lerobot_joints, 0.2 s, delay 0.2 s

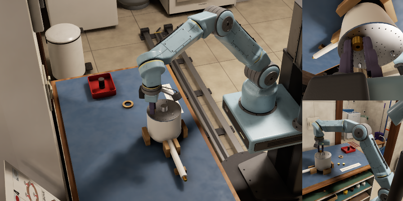R joints -14 33 16 70 -36 93 25, 590 223 1036, 0 0 -100, -40 -91 0, 16. Torso joints 428. Camera 911 1550 2172, -18 -76 -62, -97 26 -3
{"j1.pos": -13.8, "j2.pos": 33.0, "j3.pos": 15.8, "j4.pos": 70.3, "j5.pos": -36.3, "j6.pos": 92.7, "j7.pos": 25.1, "grip.pos": 22, "t1.pos": 427.9}

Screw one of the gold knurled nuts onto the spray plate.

{"j1.pos": -18.4, "j2.pos": 32.7, "j3.pos": 6.6, "j4.pos": 69.7, "j5.pos": -31.3, "j6.pos": 92.7, "j7.pos": 70.7, "grip.pos": 0, "t1.pos": 426.8}
